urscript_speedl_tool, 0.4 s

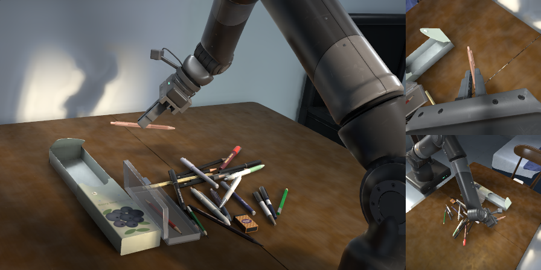R -79 479 1206, -63 77 -4, -7 -1 100, 9. Camera 1310, 5 38 92, 99 -12 0

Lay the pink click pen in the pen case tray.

speedl(in_tool([0.061, -0.133, 0.004, -0.48, -0.02, 0.49]), a=5)
rq_move(240)
